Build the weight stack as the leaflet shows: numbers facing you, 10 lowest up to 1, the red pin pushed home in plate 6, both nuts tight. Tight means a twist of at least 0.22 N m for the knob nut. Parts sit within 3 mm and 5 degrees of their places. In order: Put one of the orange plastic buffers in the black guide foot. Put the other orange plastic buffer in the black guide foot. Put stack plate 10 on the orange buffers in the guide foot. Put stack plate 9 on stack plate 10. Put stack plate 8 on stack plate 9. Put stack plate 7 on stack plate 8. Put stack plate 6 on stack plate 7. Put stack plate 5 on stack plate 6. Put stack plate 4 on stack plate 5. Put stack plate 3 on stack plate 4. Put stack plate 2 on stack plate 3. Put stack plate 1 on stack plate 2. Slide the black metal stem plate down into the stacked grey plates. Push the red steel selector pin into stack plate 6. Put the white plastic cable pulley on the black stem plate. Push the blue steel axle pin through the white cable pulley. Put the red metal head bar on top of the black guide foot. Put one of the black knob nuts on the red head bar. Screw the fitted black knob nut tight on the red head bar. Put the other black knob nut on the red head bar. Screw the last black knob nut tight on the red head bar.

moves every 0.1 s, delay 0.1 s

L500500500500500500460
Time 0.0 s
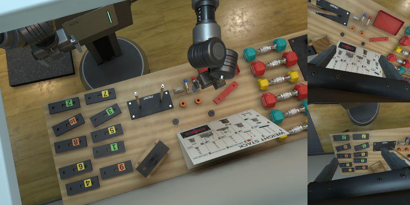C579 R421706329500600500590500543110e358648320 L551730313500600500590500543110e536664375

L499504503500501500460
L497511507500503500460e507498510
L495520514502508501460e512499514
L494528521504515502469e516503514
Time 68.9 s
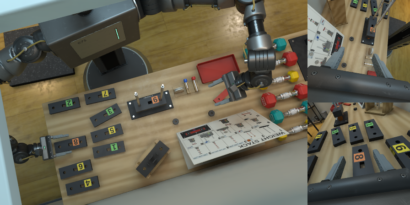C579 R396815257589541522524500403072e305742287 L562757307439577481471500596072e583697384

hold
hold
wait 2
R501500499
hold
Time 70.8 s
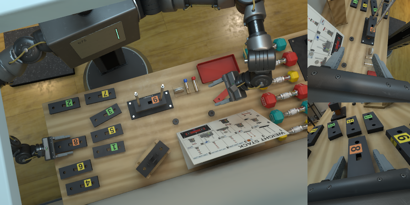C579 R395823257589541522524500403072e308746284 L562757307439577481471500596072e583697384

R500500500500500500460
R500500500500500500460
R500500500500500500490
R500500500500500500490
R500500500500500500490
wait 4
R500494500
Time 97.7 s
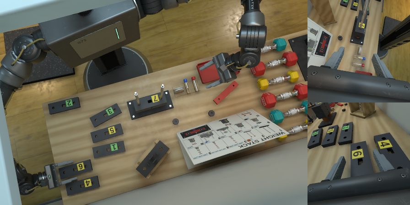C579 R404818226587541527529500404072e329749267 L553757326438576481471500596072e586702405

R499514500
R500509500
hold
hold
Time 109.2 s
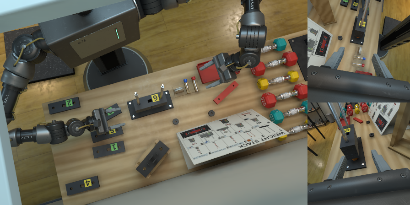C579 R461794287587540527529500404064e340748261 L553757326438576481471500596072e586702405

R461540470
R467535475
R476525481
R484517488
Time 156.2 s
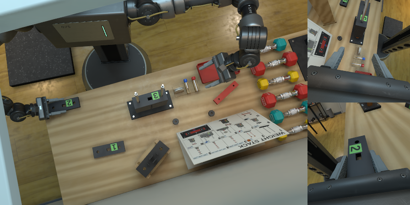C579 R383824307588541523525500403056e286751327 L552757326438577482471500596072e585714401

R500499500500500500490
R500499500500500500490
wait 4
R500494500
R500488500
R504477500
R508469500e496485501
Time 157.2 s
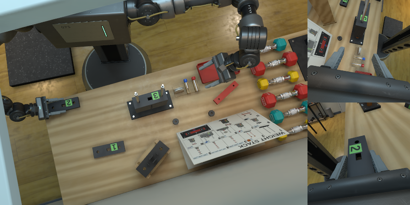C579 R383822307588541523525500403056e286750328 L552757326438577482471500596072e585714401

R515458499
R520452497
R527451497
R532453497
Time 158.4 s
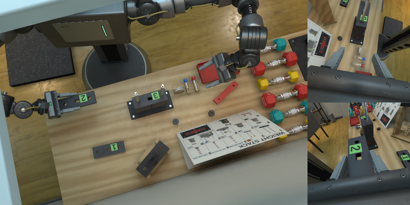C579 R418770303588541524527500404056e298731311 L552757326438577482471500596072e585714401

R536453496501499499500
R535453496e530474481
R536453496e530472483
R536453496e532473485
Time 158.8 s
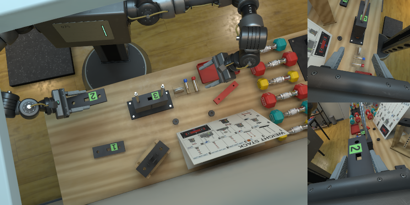C579 R433752301588541526528501404056e310721302 L552757326438577482471500596072e585714401

R536453496e533473487
R536454497500499498500e534474489
R537458498
R538464499
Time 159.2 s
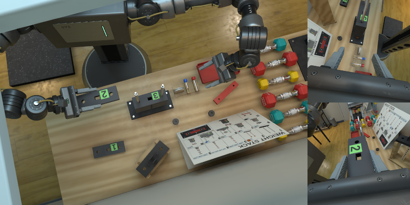C579 R448734300587541526529501404056e324710296 L552757326438577482471500596072e585714400

R541474503
R544484507
R547495511
R549504512
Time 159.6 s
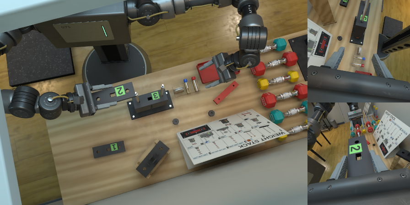C579 R466723301588540527529501404056e341702292 L552757326438577482471500596072e585714400

R549510514e548500494
R545512514
R538510513
R529508510
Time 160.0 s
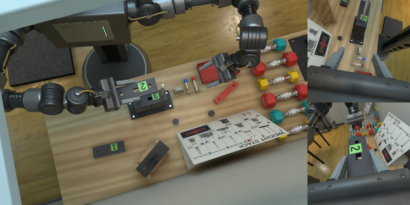C579 R486726306588540527529500404056e361702290 L553757326438577482471500596072e585714400

R519504506
R510502503
R503500501
hold
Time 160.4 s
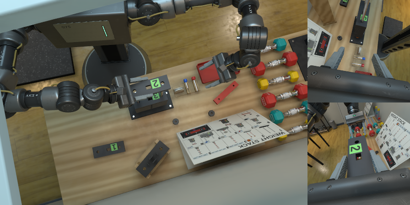C579 R496730309588540527529500404056e371703290 L553757326438576482471500596072e585714400

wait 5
R498497501
hold
R498497501
hold
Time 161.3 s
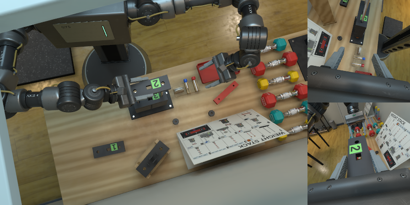C579 R496730309588540527529500404056e371704290 L552757326438576482471500596072e585714400

hold
R499501500
R499505500499500499500
R499511501
R499513501
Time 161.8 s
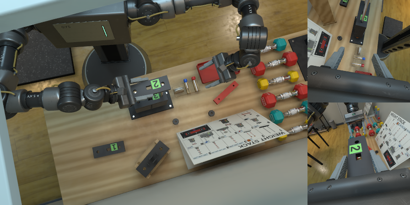C579 R496732309588540526529499404056e371704289 L552757326438576482471500596072e585714400

R499514501
R499513501
R499511501
R499507501
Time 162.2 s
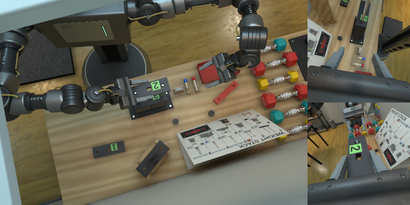C579 R496738309588540526529499404056e371709288 L552757326438576482471500596072e585714400

hold
R499499500
hold
hold
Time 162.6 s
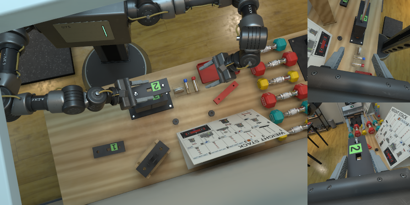C579 R496740309588540526529499404056e372710288 L552757326438576482471500596072e585714400

R498498501
R498500501
R499504501
R499513501
R499522500
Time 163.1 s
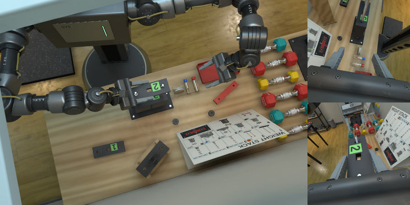C579 R496742309588540526529499404056e372711288 L552757326438576482471500596072e585714400

R499533500
R499542501
R498547501e502533497
R498549501e501532498
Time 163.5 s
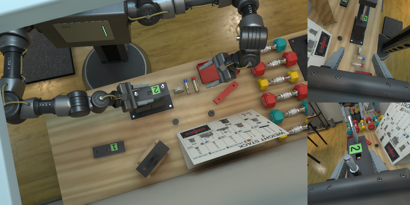C579 R496758309588540526529499404056e372721286 L552757326438576482471500596072e585714400

R499544501
R499538501
R499528501
R498519501
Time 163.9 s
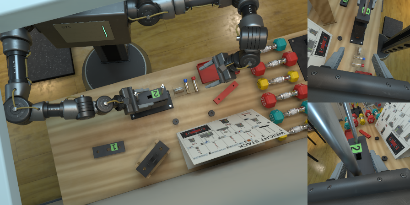C579 R496776309588540526529499404056e373734286 L552757326438576482471500596072e585714400

R498511501
R499504500
R499500501
hold
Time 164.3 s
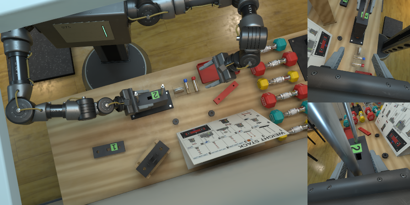C579 R496781309588540526529499404056e373739286 L552757326438577482471500596072e585714400

hold
hold
R499499501500500500516
hold
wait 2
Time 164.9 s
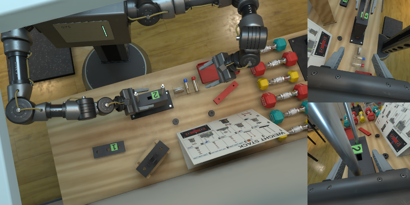C579 R496780309588540526529500404072e373738286 L552757326438577482471500596072e585714400

R497499498
R492492497
R484481495
R475470493
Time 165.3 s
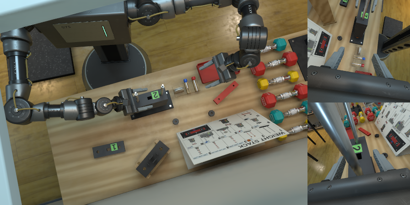C579 R494778308588540526529500404072e372737286 L552757326438576482471500596072e585714400

R467462490500501500500
R462458488
R462465484
R464478480500501500500e464481505
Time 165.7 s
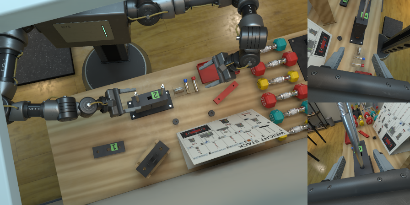C579 R480763304588540525528499404072e359727285 L552757326438576482471500596072e585714400

R469500474
R473520468
R475537464501501500500
R476544461
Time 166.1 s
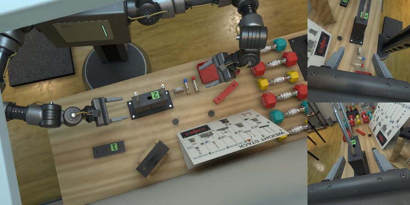C579 R468765293588540524527499404072e345725287 L552757326438576481471500596072e585714400

R477548460500501501500
R478547461500501501500
R477548461500502500500
R477549461
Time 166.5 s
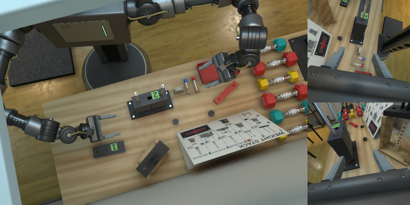C579 R458784276589540523525500403072e341736288 L552757326438577481471500596072e585714400

R477548461
R478547461500501500500
R479544463
R482538469500502501500
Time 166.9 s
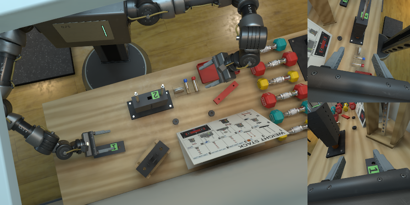C579 R449804260589540522524500403072e342747289 L552757326438577481471500596072e585714400

R486528476
R491518485
R495510492
R499504497499500500500
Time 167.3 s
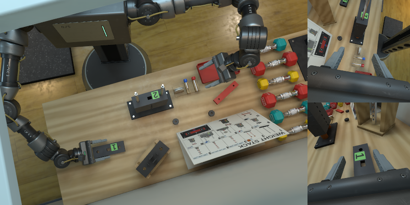C579 R444815251589540521522501403072e348754289 L552757326438577482471500596072e585714400

hold
hold
hold
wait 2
R500500499
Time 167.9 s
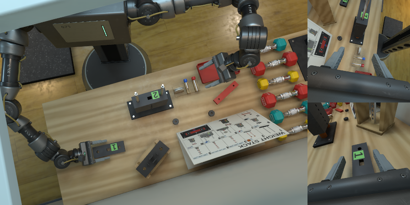C579 R444815251589541521523500403072e349755289 L552757326438577482471500596072e585714400

hold
hold
hold
R501505500
R501511500
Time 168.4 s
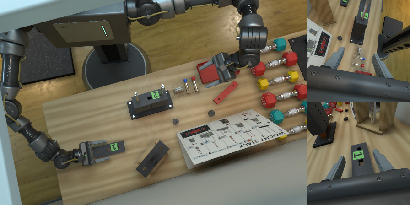C579 R444815251589541520523500403072e349755289 L552757326438577482471500596072e585714400

R501516500
R500517500
R501514501
R500509500
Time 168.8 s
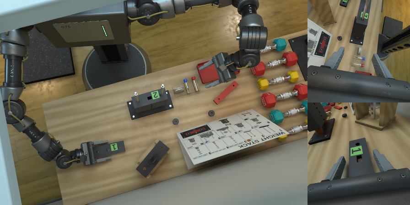C579 R444822251589541521523500403072e352759290 L552757326438577482471500596072e585714400

hold
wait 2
R500500500500500500460
R500500500500500500460
R500500501500500500460
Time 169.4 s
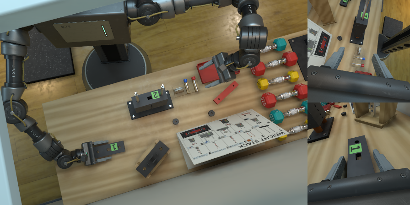C579 R444823251589541520523500403072e353761290 L552757326438577482471500596072e585714400

hold
R500499500500500500460
R500499500500500500490
R500499500500500500490
R500499500500500500490
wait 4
R500494500
R500488501
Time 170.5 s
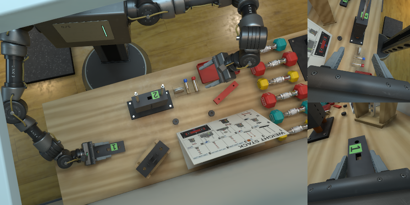C579 R444824251589541520522500403056e353761290 L552757326438577482471500596072e585714400

R501477502
R501468505
R502456510500499498500
R503450515
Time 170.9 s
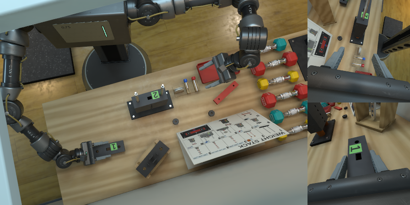C579 R445817251589542520522500402056e349755289 L552757326438577482471500596072e585714400

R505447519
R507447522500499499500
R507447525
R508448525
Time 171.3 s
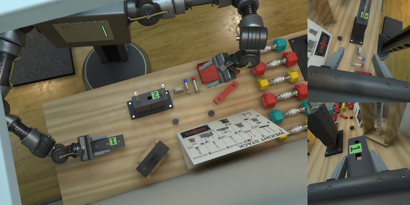C579 R447797259589541521523500403056e340743289 L552757326438577482471500596072e585714400

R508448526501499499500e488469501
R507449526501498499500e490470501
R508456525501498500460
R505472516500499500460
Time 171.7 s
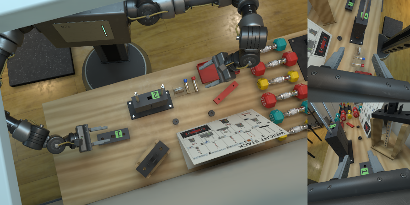C579 R450775269589540522524500403046e335731289 L552756326438576481471500596072e585714400

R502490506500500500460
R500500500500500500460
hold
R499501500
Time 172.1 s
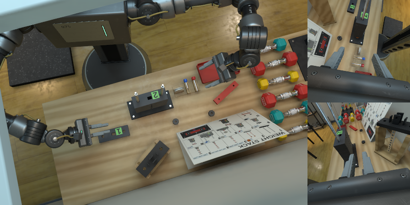C579 R452768273589540523525500403012e334727290 L552757326438576482471500596072e585714400

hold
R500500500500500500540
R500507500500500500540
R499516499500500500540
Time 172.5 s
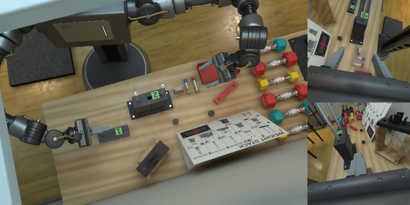C579 R452768273589540523525500403000e334727290 L552757326438577482471500596072e585714400

R498533498500500500540
R498549497500500500540
R497563497500500500540
R497569496500500500527
